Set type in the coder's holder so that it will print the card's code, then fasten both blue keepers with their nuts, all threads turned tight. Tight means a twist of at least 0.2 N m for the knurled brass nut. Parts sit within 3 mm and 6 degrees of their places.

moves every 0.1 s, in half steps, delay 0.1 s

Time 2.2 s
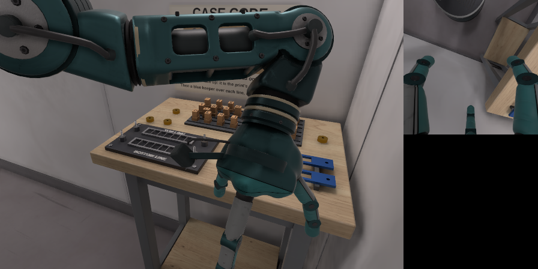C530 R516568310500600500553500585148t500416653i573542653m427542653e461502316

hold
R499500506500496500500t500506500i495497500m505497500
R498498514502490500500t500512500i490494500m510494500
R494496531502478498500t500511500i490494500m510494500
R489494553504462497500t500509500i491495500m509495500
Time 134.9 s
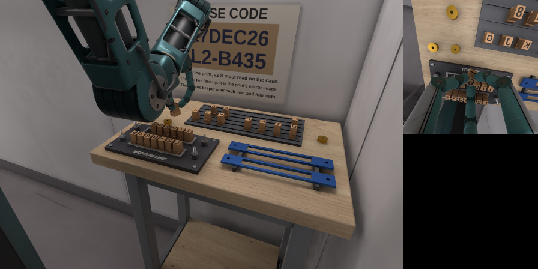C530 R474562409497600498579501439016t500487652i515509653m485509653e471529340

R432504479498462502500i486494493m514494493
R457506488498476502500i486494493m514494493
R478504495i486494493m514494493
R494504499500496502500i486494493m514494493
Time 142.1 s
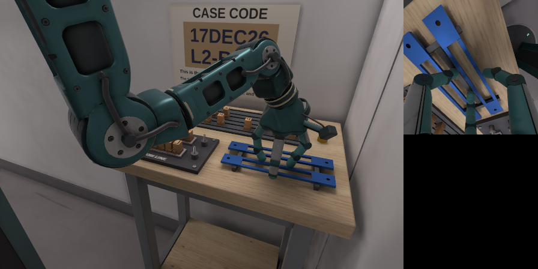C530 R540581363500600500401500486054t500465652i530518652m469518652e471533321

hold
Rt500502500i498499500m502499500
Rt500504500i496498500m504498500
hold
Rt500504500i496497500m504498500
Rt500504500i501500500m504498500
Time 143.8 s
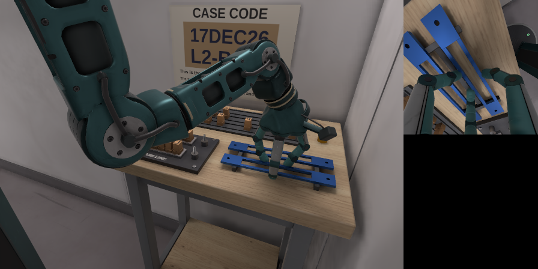C530 R540580363500600500401500486042t500472651i528516652m477513651e471533321

R500454500
R494446503
R476454515
R454470526500500500500
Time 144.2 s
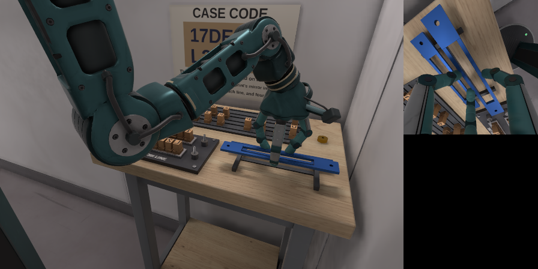C530 R538570364500600501401500486042t500472651i528516652m477513651e472533322

R435486538502500498500
R422496544502502498500
R417500548502502500500
R417500550502502500500
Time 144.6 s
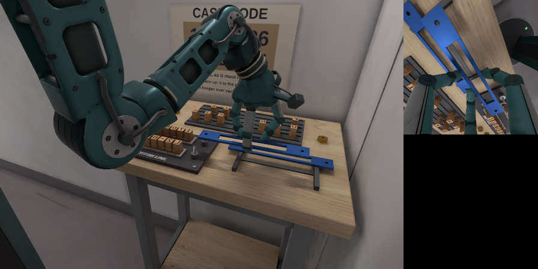C530 R523568373501600502401502487042t500472651i528516652m477513651e467533320

R417502550504502501500
R417502548
R417500548
R417500550504502501500
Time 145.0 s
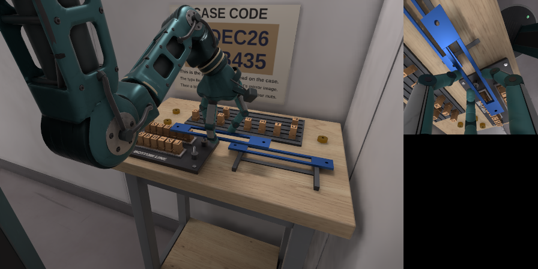C530 R505569384502600503401502488042t500472651i528516652m477513651e465533321

R417502550
R417502548
R417500548502500500500
R419500546504502501500
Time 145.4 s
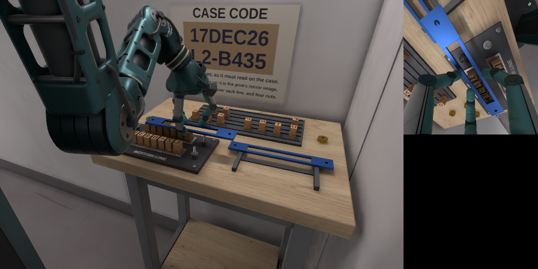C530 R487569394503600506401504489042t500472651i528516652m477513651e464533326

R435500538
R454500526
R476500513
hold
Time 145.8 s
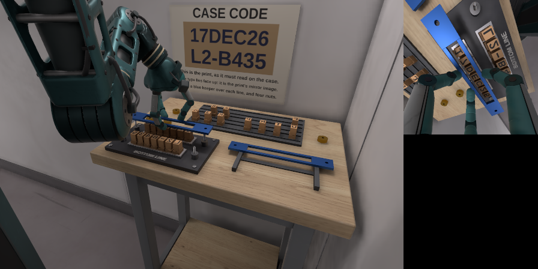C530 R476569400503600507401504490042t500472651i528516652m477513651e462532331

hold
hold
R500504500506500499500
R498510500511498495500
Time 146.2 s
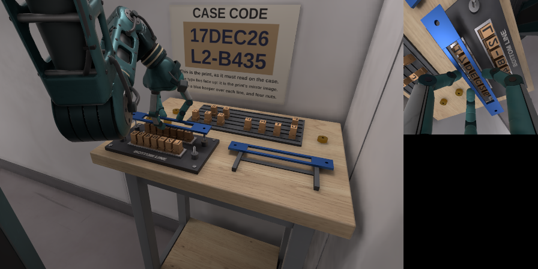C530 R476569400503600508401504490042t500472651i528516652m477513651e462532330

R498512500513498494500
R500512500513500494500
R500508502504500499500
R501506504494500503500
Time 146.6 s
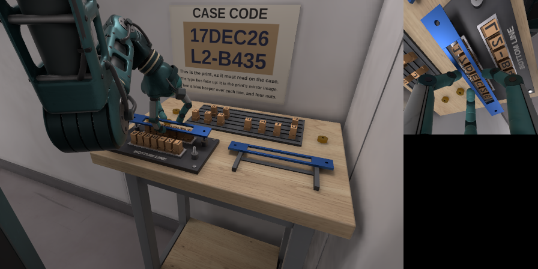C530 R476572400506599515401508490042t500472651i528516652m477513651e462533326

R503502506485500506500
R503502504479500509500
R501502504479500509500
R502504502483500508500
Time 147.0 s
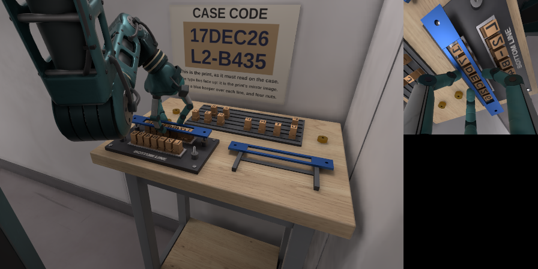C530 R476573401501600502401501489042t500472651i528516652m477513651e462531334

R500508500489500505500
R500510500
R500514500
R500518500
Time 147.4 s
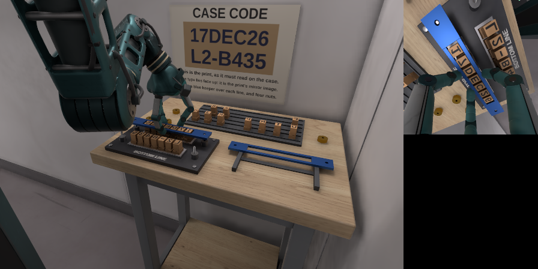C530 R476575401498600498401498489042t500472651i528516652m477513651e462531336

R500516500
R500512500
hold
hold
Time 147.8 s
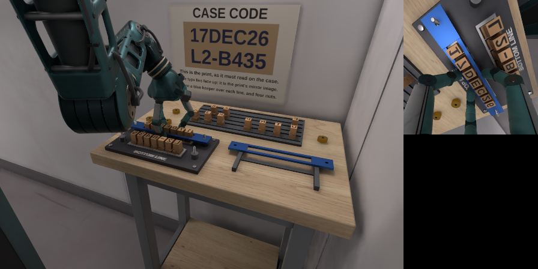C530 R476578401499600498401498489042t500472651i528516652m477513651e462531335

hold
Ri488493496m506496498
R500500500500502500500t500501499i491495497m503498499
Rt500496501i498499499m497502501
Rt500493501i502501500m493504501
Rt500493501i502501500m492504501
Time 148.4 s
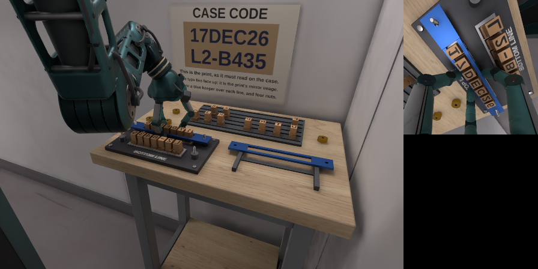C530 R476578401499600498401498490047t500468652i529517652m474515652e462531335

R500498500t500494501i502501500m493504501
R500486500t500498501m497502501
R500470500
R506456497t500501500
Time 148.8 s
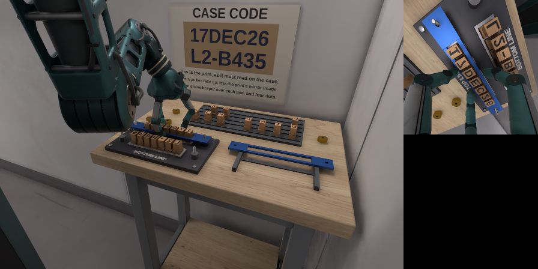C530 R476575401499600498400498490056t500464653i531518653m468518653e462531336

R519452492
R546464484
R574480475500498500500i499500500m501499500
R593492466
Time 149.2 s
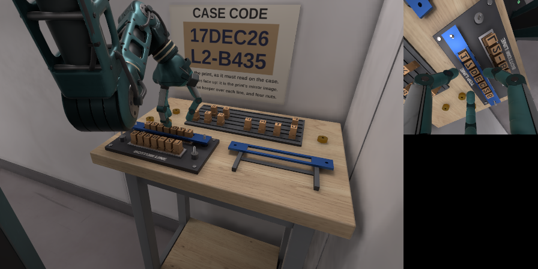C530 R486567398498600498401498490056t500464653i531518653m469518653e465531335

R604498463502498498500
R606500461
R604500463500498498500
R606500463500498498500
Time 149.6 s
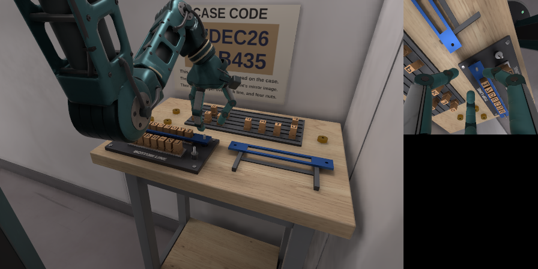C530 R508567390498600499401498488054t500464653i531518653m469518653e469532331

R606500463500498498500
R606500463501498496500
R606500463502498496500
R599502465502498498500
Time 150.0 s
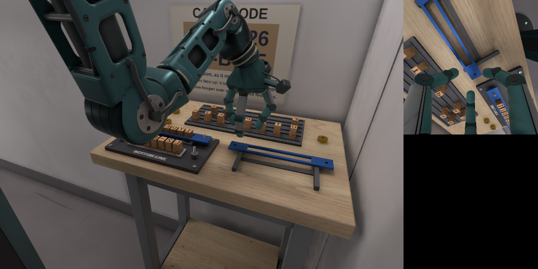C530 R531567382499600500401499487054t500464653i531518653m469518653e475531331

R589506469500498498500
R565514478
R538522489
R515524494
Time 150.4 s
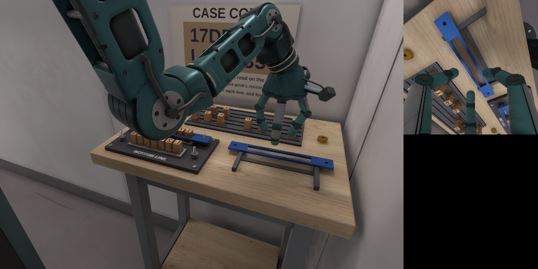C530 R545570377499600500401499486054t500464653i531518653m469518653e481530332

R502518498
R500510500
hold
hold
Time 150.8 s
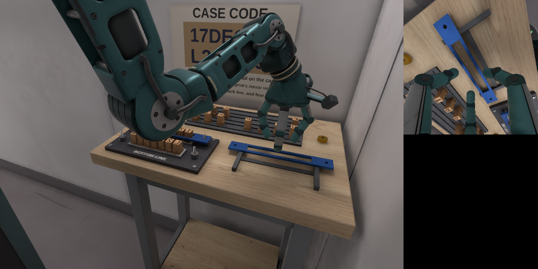C530 R546572377500600500401500486054t500464653i531518653m469518653e481530332

hold
R500510500
R500520500
R502530500
R504534501
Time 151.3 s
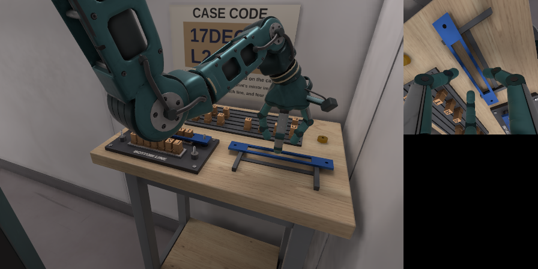C530 R546575377500600500401500486054t500464653i531518653m469518653e481530331

R502530500
R500522500
R500512500
hold
